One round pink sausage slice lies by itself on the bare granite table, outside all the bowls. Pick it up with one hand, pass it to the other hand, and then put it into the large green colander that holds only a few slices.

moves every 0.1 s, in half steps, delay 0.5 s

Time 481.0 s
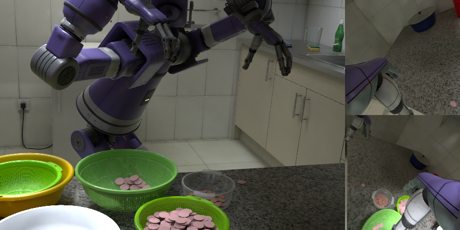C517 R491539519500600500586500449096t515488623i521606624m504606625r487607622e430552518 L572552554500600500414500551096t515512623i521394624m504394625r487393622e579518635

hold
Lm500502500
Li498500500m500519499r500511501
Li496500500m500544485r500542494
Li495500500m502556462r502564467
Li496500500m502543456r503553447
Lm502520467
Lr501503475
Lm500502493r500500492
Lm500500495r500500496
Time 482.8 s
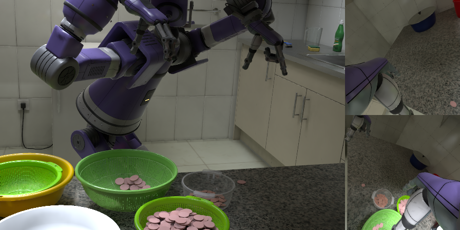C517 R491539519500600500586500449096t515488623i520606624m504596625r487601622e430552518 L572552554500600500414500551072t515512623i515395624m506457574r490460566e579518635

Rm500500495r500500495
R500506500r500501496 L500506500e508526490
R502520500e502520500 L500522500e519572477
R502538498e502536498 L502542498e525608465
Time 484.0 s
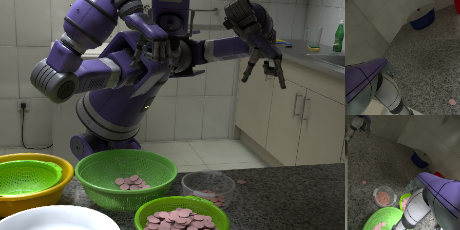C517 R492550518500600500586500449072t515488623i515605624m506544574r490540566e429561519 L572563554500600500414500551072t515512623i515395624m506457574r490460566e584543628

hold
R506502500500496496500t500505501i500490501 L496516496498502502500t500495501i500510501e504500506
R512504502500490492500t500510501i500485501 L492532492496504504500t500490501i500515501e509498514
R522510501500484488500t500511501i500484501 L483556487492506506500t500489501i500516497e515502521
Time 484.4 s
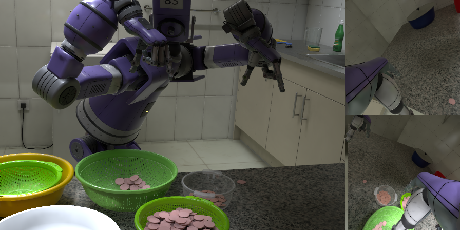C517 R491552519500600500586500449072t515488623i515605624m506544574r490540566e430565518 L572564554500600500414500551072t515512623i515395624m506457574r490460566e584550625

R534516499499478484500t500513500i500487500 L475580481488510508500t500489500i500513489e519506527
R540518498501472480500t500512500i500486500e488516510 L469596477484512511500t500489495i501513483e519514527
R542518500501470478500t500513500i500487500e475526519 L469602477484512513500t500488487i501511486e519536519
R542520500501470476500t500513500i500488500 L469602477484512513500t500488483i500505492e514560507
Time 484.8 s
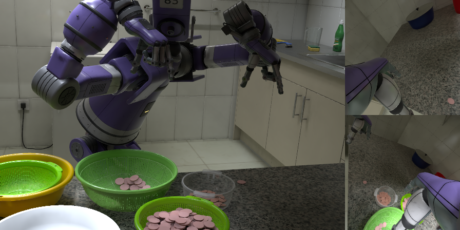C517 R492552519502600500587498451066t515490624i515600625m506544574r490540566e430565518 L571567553499600499414500551066t515510624i515400625m506457574r490460566e584550625

R542520500499470476500t500512500i500495500 L467604475484512513500t500491486i500503498e512574506
R542520498499470478500t500510500i500496500 L469602475484512513500t499496498i500503500e506578502
R542520498499470478500t500501500i500496500 L471600475484512511500t500493502i502510498m500500498r500500498e504578506
R542520498501470478500t501512498i502483497m500500498r500500498 L477598477486510511500t501497499i500501501m500500501r500500499e500574506
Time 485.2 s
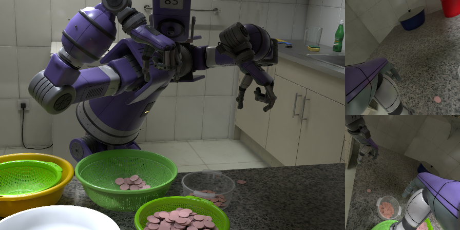C517 R500555519513599502593488466042t515506624i515581625m506544574r490540566e427569520 L565583549493599491418499557041t515494622i516421612m506457574r490460566e587551630

R542520498501468478500t500502500i499499500m500500501r501500500 L485594477488508508500t501499496i500499500m500500501r500500501e494580506
R544520498501470478500t500509499i500493499m501500500r500500499 L501580476492506506500r500500501
R542520498501472478500t499498501i498508502m500500501r500500501 L513566479t500500499
R540520498501472478500i499505501 L517546485i500499500
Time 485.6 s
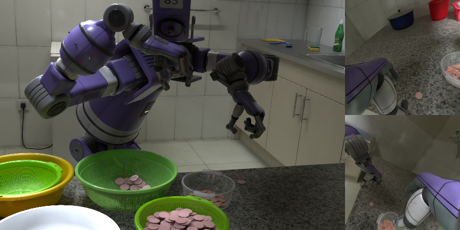C517 R509559519528596506595473487024t515519624i516573625m506543574r490540566e423573523 L558605543483597482424499564028t515484609i516426607m506457574r490460566e590565631

R538518499499472480500 L514530489498500500500t500498500
R530514499499480484500 L508514494
R520508499500488490500
hold
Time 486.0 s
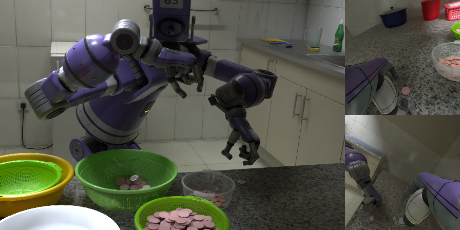C517 R519563519540591514591458508014t515525624i516565625m506543574r490540565e422575524 L556623538476594476427499569025t516482606i517427607m506457574r490460566e589580632

R502500500500498498500
hold
hold
L502508494t500498500i500502500
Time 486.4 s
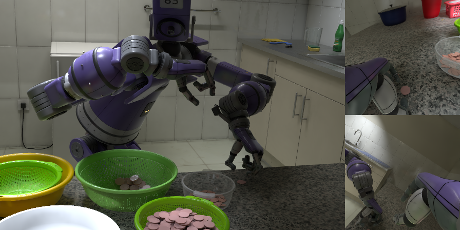C517 R526566519549585521582447523019t515523624i515571626m506543574r490540566e424575523 L559628536476594476428500569024t516480606i517426607m506457575r490460566e588585632

L506518488t500499500m500500499
L507530484t501493498i501507498m500500497r500500498
L507532484t500499500i500501500m501500500r500501500
L504526490t501494499i501505499m500500499r500500499
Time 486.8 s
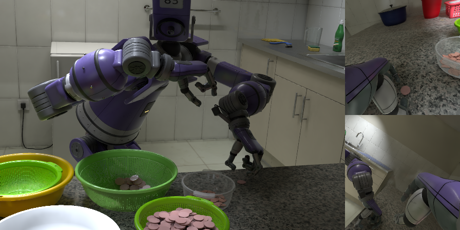C517 R527566519549584522581446524019t515523624i515571626m506543574r490540566e425575522 L559628536476594476427500569024t516480606i517426607m506457575r490460566e588585632

L500520498t500502501i499498501m500500502r500500501
hold
L502510500m500500501
Li499498501
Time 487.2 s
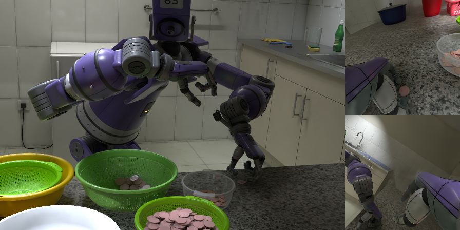C517 R527566519549584522581446524019t515523624i515571626m506543574r490540566e425575522 L560633534476594476428499569018t517476606i517430606m506456573r490460565e587587631

Lt499503503i499497502
Lt500500502i500501502
L500510500t500497501i500504501
hold
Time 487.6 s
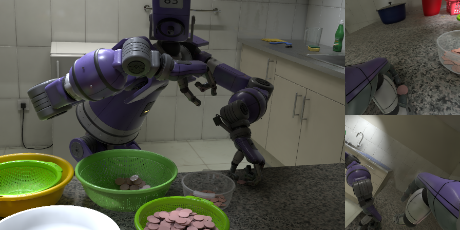C517 R527566519549584522581446524019t515523624i515571626m506543574r490540566e425575522 L560635533476594475428500569017t517475605i517431606m506457574r490460566e586589631

Lt500496501i500505501
Lt500496501i500504501
Li500504501
Lt500496500i501505500
Li501505500
Lt500496500i501505500
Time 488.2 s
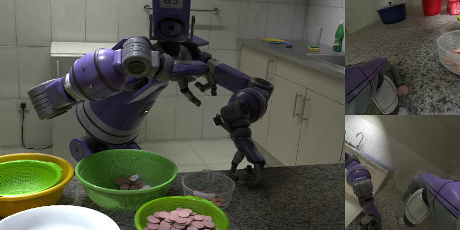C517 R527566519549584522581446524019t515523624i515571626m506543574r490540566e425575522 L560635533476594475428500569015t517475606i517434607m506457574r490460566e586589631

Lt499499500i500501500
Lt499497499i500503498m500500497r500500497
hold
Lt499496499i500504499m500500497r500500497
Lm500500497r500500497
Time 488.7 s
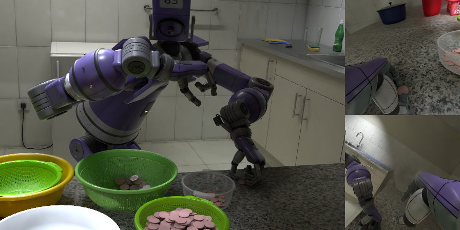C517 R527566519549584522581446524019t515523624i515571626m506543574r490540566e425575522 L560635533477594475427500569011t518472606i518437608m506457574r490460566e586589631

hold
Lt500498499m500500497r500500497
hold
Lm500500497r500499498
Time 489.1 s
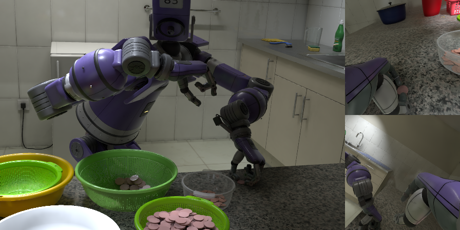C517 R527566519549584522581446524019t515523624i515571626m506543574r490540566e425575522 L560635533476594475428500569009t518471606i518437607m506457572r490460563e586589631

L500506502
L500500502t499499500m500499498e504492500
L500488500500500502500t499500500r500499500
R500500500 L502474500496502504500i500503499m500499500
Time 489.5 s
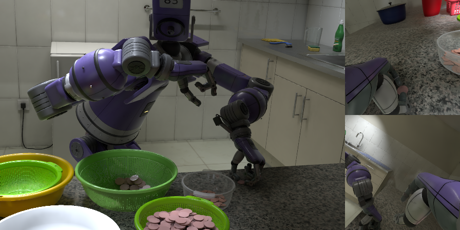C517 R527566519549584522581446524019t515523624i515571626m506543574r490540566e425575522 L560635533476594475428500569008t518470606i518437607m506456568r490460560e586589631

L502464502490504512500m500500501r500500501
L502462502485508521500m500500502
L502462502479510527500
L504462500475510529500r500500501
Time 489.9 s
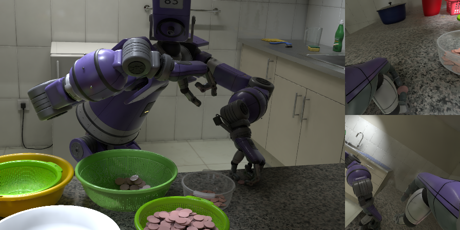C517 R527566519549584522581446524019t515523624i515571626m506543574r490540566e425575522 L560635533476594476428500569008t518470606i518438608m506456566r490459559e586588631

R506506502 L504462502475512531500e514512545
R514514503500496498500 L504462502475512531500e512508542
R530532511500490494500 L504464500475512531500
R549548516502486490500 L502466500475512531500
